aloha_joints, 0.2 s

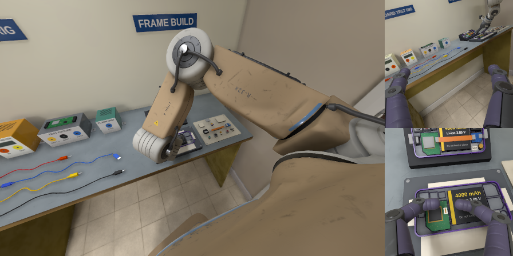R joints 108 -7 -135 111 -77 -29 -35, 458 -195 866, 65 -30 -70, -41 -91 0, 22, tips 0 -21 130, 0 17 131. L joints 106 136 -114 94 -59 74 92, 171 484 979, 72 -70 -7, -69 -68 -25, 126, tips 0 75 146, 0 -74 147. Torso joints 461. Base. Head -37 45. Camera 87 -45 1332, 56 -42 -71, -60 -80 0
[1.855, 2.377, -1.993, 1.646, -1.034, 1.289, 1.610, 1.00, 0.000, 0.075, 0.146, 0.000, -0.074, 0.147, 1.893, -0.129, -2.348, 1.929, -1.342, -0.502, -0.606, 0.17, 0.000, -0.021, 0.130, 0.000, 0.017, 0.131, 0.461, 0.000, 0.000, 0.000, -0.647, 0.794]

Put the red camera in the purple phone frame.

[1.854, 2.378, -1.991, 1.647, -1.035, 1.289, 1.611, 1.00, 0.000, 0.075, 0.146, 0.000, -0.074, 0.147, 1.951, -0.065, -2.346, 1.944, -1.300, -0.357, -0.581, 0.15, 0.000, -0.019, 0.130, 0.000, 0.017, 0.131, 0.460, 0.000, 0.000, 0.000, -0.645, 0.794]
